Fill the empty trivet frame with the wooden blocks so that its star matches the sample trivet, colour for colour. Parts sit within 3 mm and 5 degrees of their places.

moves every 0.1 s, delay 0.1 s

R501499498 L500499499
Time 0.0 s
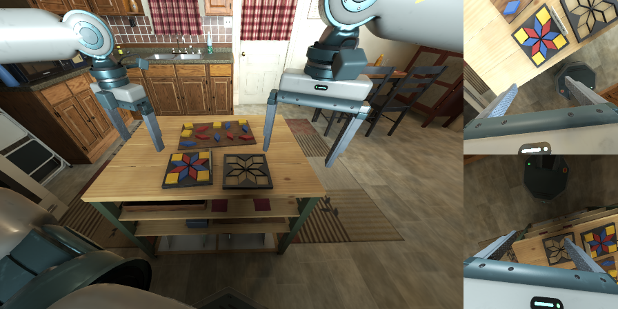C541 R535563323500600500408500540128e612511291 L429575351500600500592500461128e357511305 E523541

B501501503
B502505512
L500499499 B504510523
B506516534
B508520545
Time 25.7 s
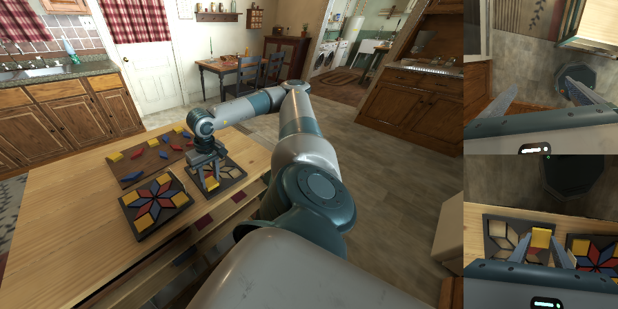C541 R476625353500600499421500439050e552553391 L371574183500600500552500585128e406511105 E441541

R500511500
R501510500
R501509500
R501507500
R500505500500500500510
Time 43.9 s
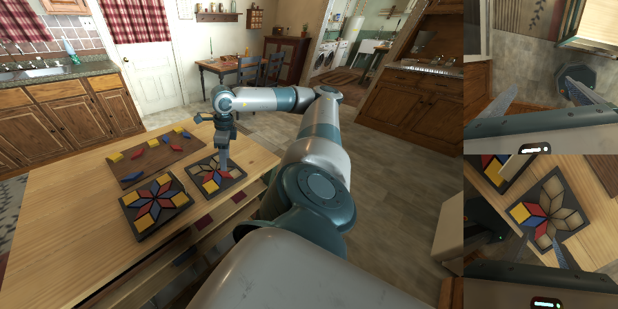C541 R491614370500600500513500599065e574555382 L371575183500600500552500585128e405512105 E441541

hold
hold
R501499500
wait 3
B500500501
B503500510
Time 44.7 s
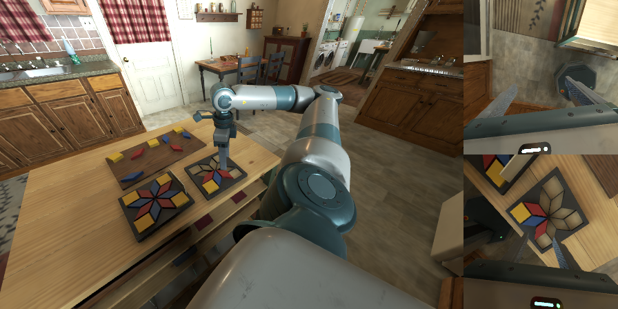C541 R491613370500600500513500599065e574555382 L371575183500600500552500585128e405512105 E441541

B507501525
B512503541
B516504554
B519504563
B519504567
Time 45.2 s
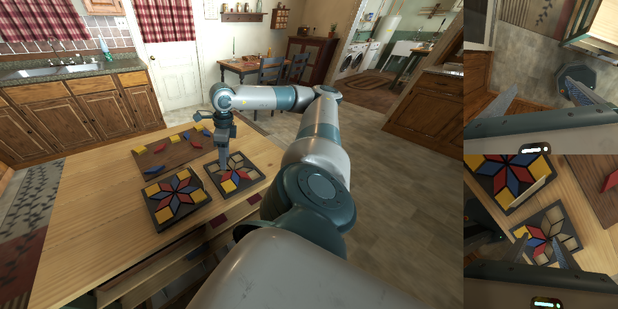C541 R490613370500600500513500599065e578555380 L370575183500600500552500585128e403511107 E441541

B518504565
B516504557
B513503545
B508502529
B503501513
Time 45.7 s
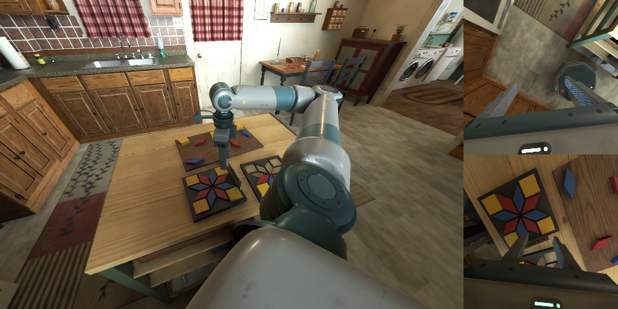C541 R491613370500600500513500599065e577555381 L371575183500600500552500585128e405512106 E441541

hold
hold
hold
hold
hold
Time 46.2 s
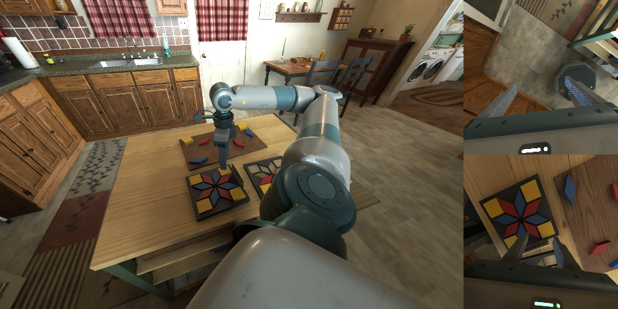C541 R491613370500600500513500599065e574555382 L371575183500600500552500585128e405512105 E441541

hold
hold
R500499503500501500500
R499499507500503500500
R498499516500507500500
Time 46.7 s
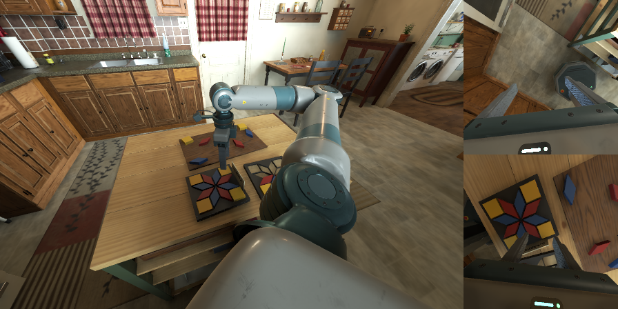C541 R491613371500600500513500599065e574555382 L371575183500600500552500585128e405512105 E441541

R497499525500511500500
R495499536500515500500
R493500545500518500500
R492500552501521500500
R491501557501524500500
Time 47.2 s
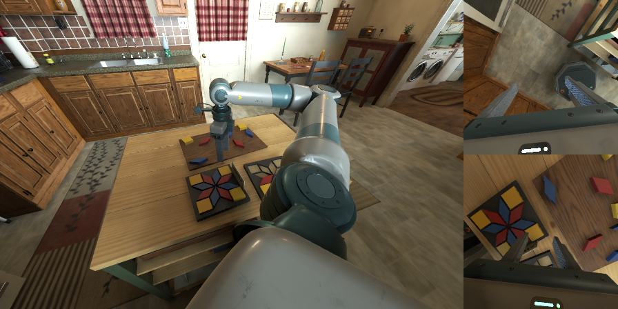C541 R488613383500600499530501595065e573555383 L371575183500600500552500585128e405512105 E441541

R491502559501525500500
R491504561501525500500
R491507561501525500500
R491508561501525500500
R491510562501525500500
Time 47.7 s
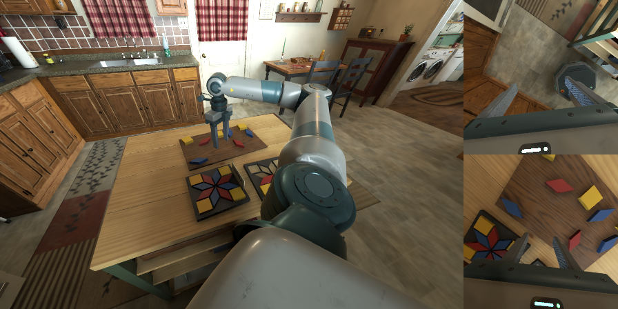C541 R485615406501600499560501580065e567555385 L371575183500600500552500585128e406512105 E441541

R491511562502526500500
R491512562502526500500e469498510
R490512561502525500500e467497509
R491512558502524500500
R492511555502523500500
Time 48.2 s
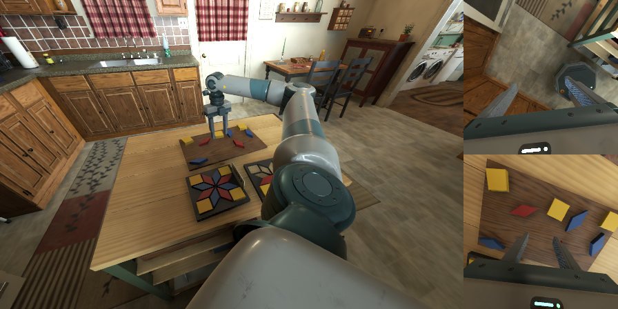C541 R481620431501600499584500555065e556555389 L371575182500600500552500585128e406512105 E441541

R493509547502520500500
R494509538501516500500
R495506527501511500500
R497504518501507501500
R499502510502504500500
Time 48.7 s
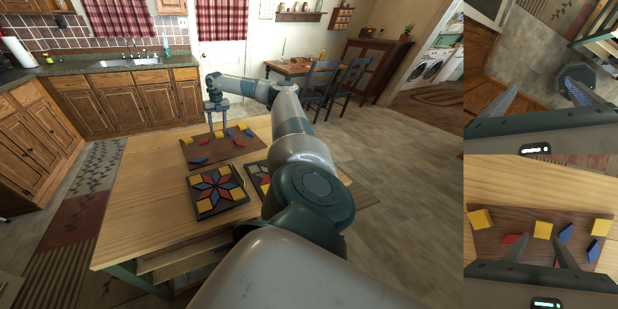C541 R478623447501600499594500534065e544554392 L371575182500600500552500585128e406512105 E441541

R500501504
R500500501501501500500
hold
hold
hold
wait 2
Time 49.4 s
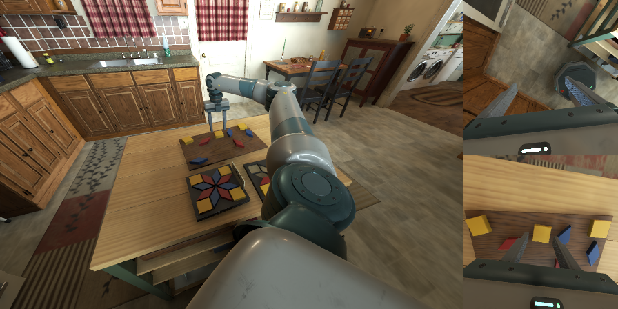C541 R478624449500600500595500531065e542555392 L371575182500600500552500585128e406512105 E441541

R500498499
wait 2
R501504500
R501511502
R502516502
R501517502
R501513500
R501509500
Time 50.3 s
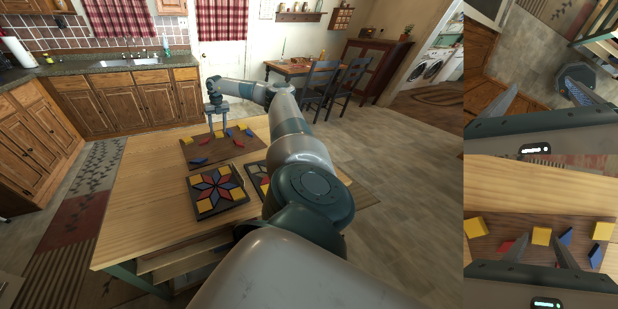C541 R478628450500600500595500531065e541556393 L371575182500600500552500585128e406512105 E441541

hold
hold
hold
R501499499500500500475
hold
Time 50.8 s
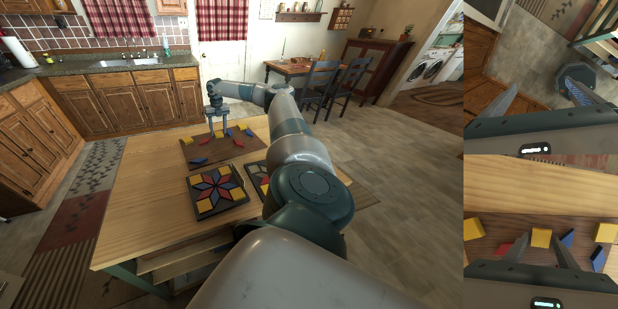C541 R478631450500600500595500531065e541557393 L371575182500600500552500585128e406512105 E441541

R500499499
R500499499
R500498499
R501493499
R501488498
R503481497500502500500
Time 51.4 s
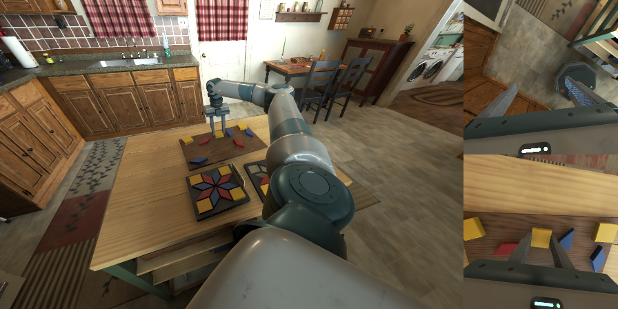C541 R478630450500600500595500531050e541557393 L371575182500600500552500585128e406512105 E441541

R506477493500503500500
R512477487500506500500
R518479480500509500500
R527485472500514500500
R535490464500518500500
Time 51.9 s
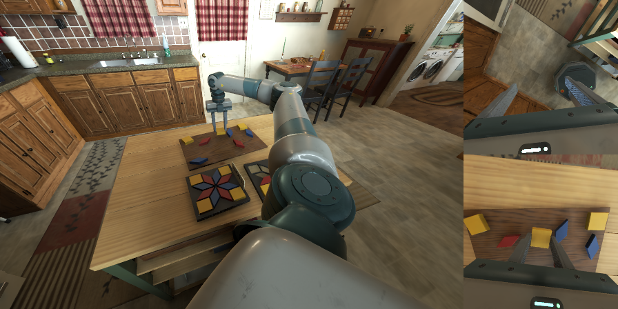C541 R482622446500600500597500524050e546555392 L371575182500600500552500585128e406512105 E441541

R542495457500521500500
R547497451499524500500
R550498447499525500500
R552499445499526500500
R552499445499526500500
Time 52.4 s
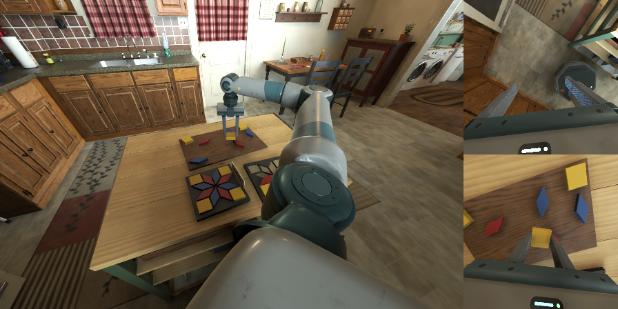C541 R499621429500600501600500495050e568556385 L371575182500600500552500585128e406512105 E441541

R552499445498527500500e558507464 Le499499501
R552499445498527500500
R552500444498527500500
R553500444499527500500
R553500444499527500500e551510451
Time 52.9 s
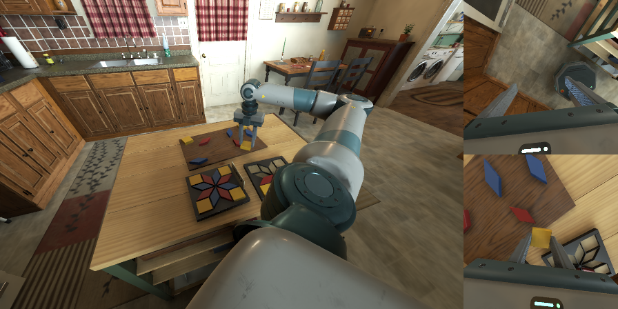C541 R519621408500600501591500459050e592558370 L371575183500600500552500585128e405512105 E441541

R553499445499527500500e550510447
R552499445499527500500e547510444
R552499445499527500500e546509439
R552500445499527500500e543508435
R552500445499526500500e540507431
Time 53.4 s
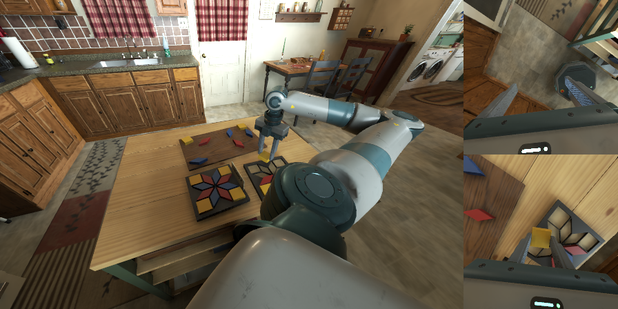C541 R539621387500600501571501429050e612562349 L370575183500600500552500585128e405511105 E441541

R551500446499526500500
R549500448499525499500e532490427
R545500453499523499500e527484430
R538501460499520500500e520486437
R530504467499516500500e514495448
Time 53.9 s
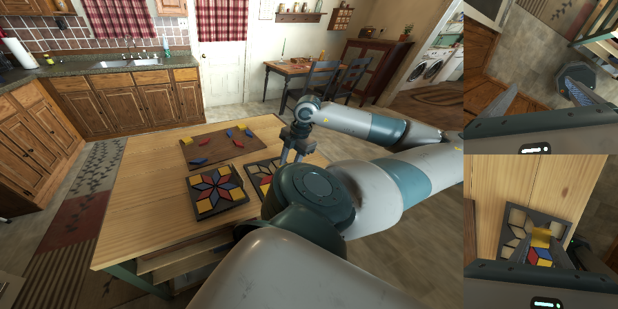C541 R558621367500600501543500410050e626562321 L370575183500600500552500585128e405511106 E441541

R521506477499511500500
R514510485499507500500
R508510492
R505509496500502500500
hold
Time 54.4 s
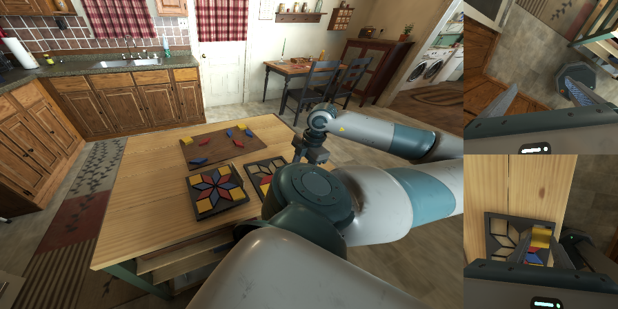C541 R565624359500600500531500405050e630561306 L370575183500600500552500585128e405512106 E441541

R501503499
hold
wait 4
R500500501
hold
hold
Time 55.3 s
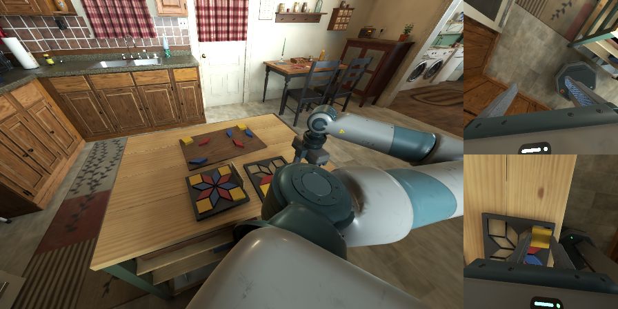C541 R565625359500600500530500405050e630561305 L370575183500600500552500585128e405512106 E441541

hold
hold
R500504500
R500508500
R500511500
R500511500
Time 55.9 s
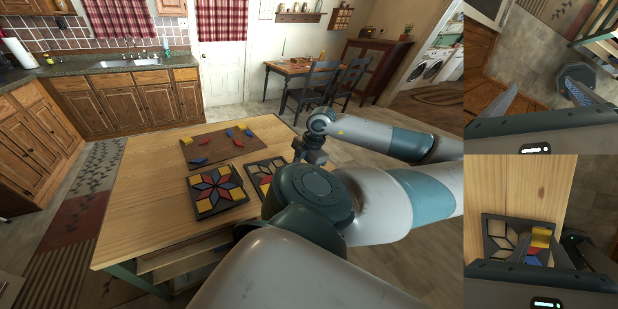C541 R565627359500600500530500405050e630562305 L370575183500600500552500585128e405512106 E441541

R501511500
R501510500
R501507500
R500505500500500500510
R500503500500500500507
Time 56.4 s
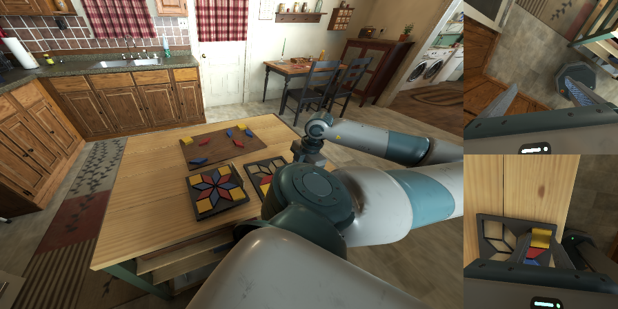C541 R565631359500600500530500405050e630563305 L370575183500600500552500585128e405512106 E441541

hold
hold
R500498500
R500493500e500502500
R500487501
R499481504500499500500
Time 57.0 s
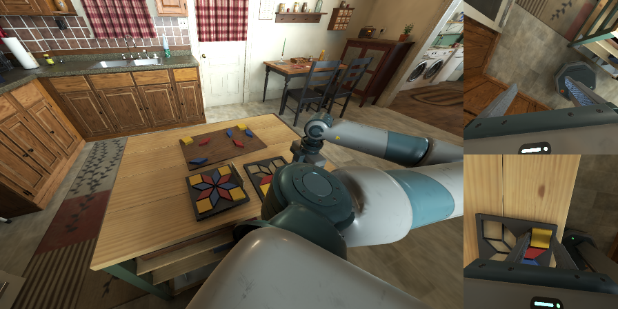C541 R565631359500600500530500405057e630563305 L370575183500600500552500585128e405512106 E441541

R497477508500497500500
R493477516500493500500
R488480526500489500492
R483485538500484500500e489494545
R479491548500480500500e482497557
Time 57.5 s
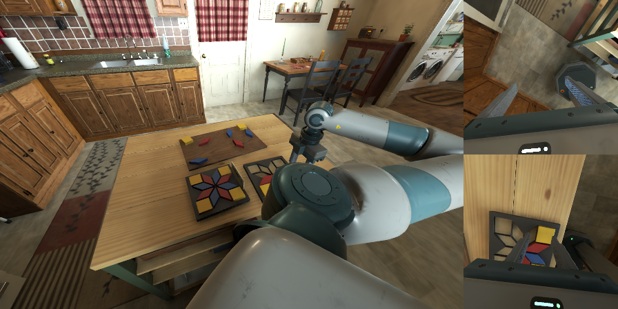C541 R564623364500600500536500407055e629560311 L370575183500600500552500585128e405512106 E441541

R475495557500477500500e478498562
R472498562500475500500e475497564
R471498564501474500500e470498563
R471500564501474500500e467498561
R471499565501473500500e465498558
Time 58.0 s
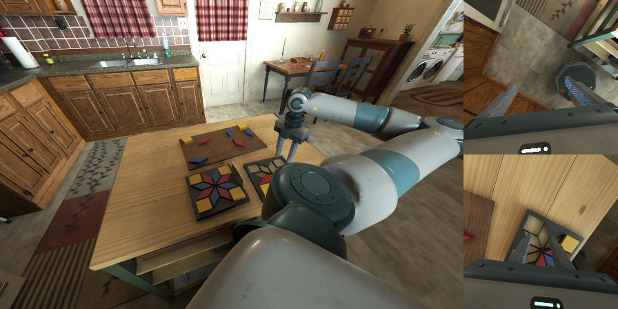C541 R554620385500600499562499422049e621558334 L370574183500600500552500585128e405511105 E441541

R471500565501473500500e464496555
R471499566501473500500e462497552
R471499566501473500500e460497549
R471499565501473500500e458497547
R471499565502473500500e455498545
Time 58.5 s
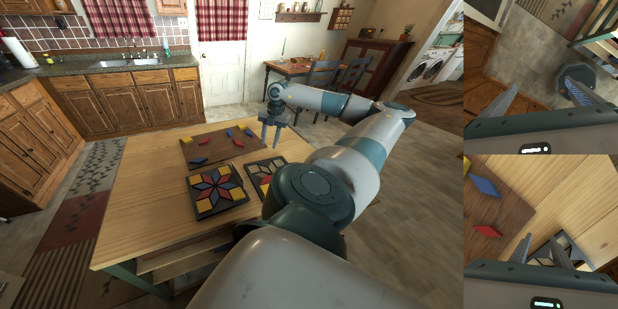C541 R543620411500600498586499449049e606557356 L370575183500600500552500585128e405511105 E441541

R472500565502474500500
R472499565502474500500
R473500562501475500500
R475501558501476500500
R478503550501479500500
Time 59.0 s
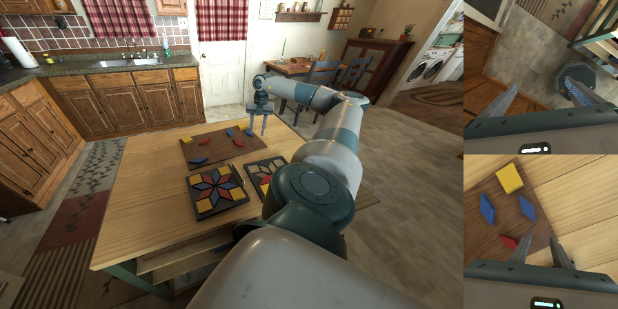C541 R531621436500600499599499483049e587556374 L371575183500600500552500585128e405511105 E441541

R483505541502483500500
R488506529502488500500
R493507519502492500500
R497505510
R499503504501498500500
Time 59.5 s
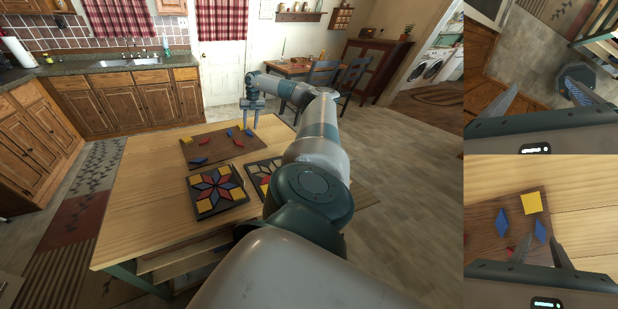C541 R524623452500600499600500506049e573556383 L371575182500600500552500585128e406512105 E441541

R500501501
hold
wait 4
R501498498
hold
hold
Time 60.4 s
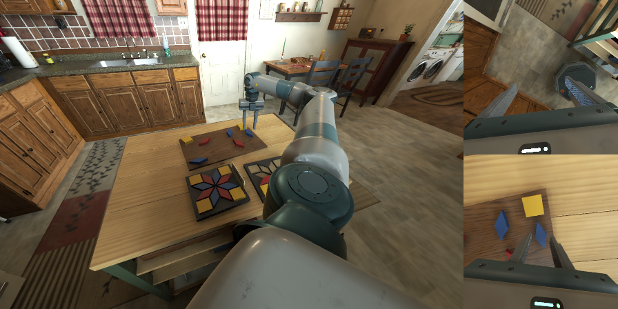C541 R524624453500600500600500507049e572556383 L371575182500600500552500585128e405512105 E441541

hold
R500504498
R501510498
R501514498
R501515498
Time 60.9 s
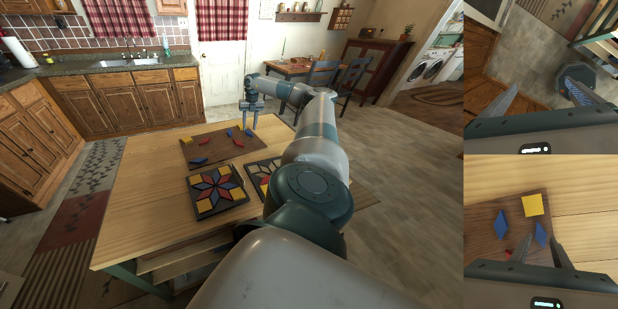C541 R524626453500600500600500507049e572557383 L371575183500600500552500585128e405512105 E441541

R500512499
R500508499
R500504499
hold
hold
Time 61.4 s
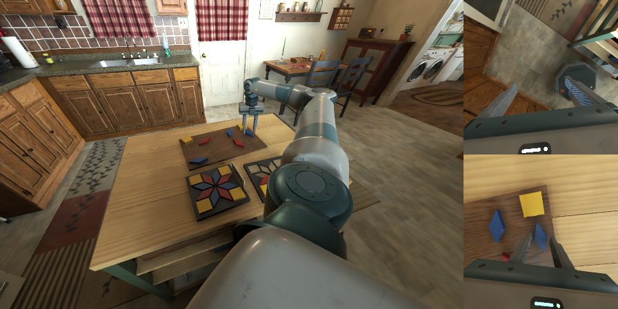C541 R524630453500600500600500507049e572557383 L371575182500600500552500585128e405512105 E441541

R501499499500500500476
hold
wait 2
R500498499
R500493499
R500487498
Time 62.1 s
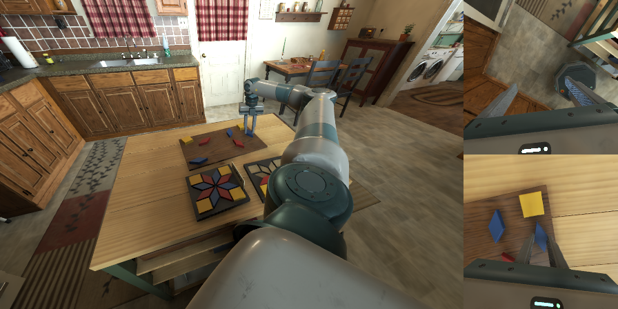C541 R524630453500600500600500507033e572557383 L371575183500600500552500585128e405512105 E441541

R501481496500499500500
R504477492500497500500
R507477484500494500500
R510479475500492500500
R514484463500488500500
